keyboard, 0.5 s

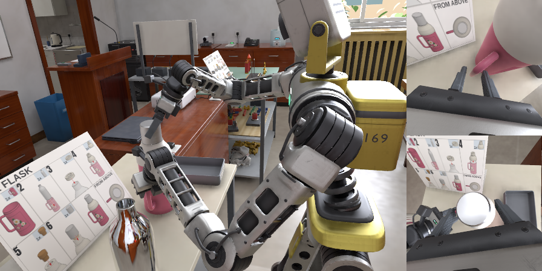R -187 363 911, -57 82 -1, -2 0 100, 90. L -202 534 806, -32 79 52, 85 0 53, 34. Base. Camera 1441, -2 40 92, 100 6 0

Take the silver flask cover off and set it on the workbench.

R> a12 f16 L> a6 f15 w11
